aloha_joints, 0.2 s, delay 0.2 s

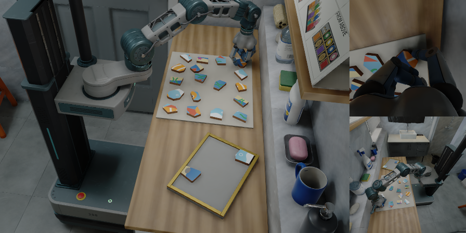R joints -30 -4 56 55 0 69 90, 635 370 29, 0 0 -100, 56 -83 0, 0, tips 0 22 127, 27 0 159, 0 -18 95, -27 0 159. Torso joints 513. Base. Camera 537 -1071 1047, -11 70 -71, 99 17 2
[-0.519, -0.068, 0.978, 0.965, -0.003, 1.197, 1.566, 0.00, 0.000, 0.022, 0.127, 0.027, 0.000, 0.159, 0.000, -0.018, 0.095, -0.027, 0.000, 0.159, 0.513, 0.000, 0.000, 0.000]

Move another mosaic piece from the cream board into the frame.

[-0.519, -0.069, 0.978, 0.965, -0.003, 1.197, 1.566, 0.00, 0.000, 0.028, 0.121, 0.014, 0.000, 0.154, 0.000, -0.023, 0.095, -0.014, 0.000, 0.154, 0.513, 0.000, 0.000, 0.000]
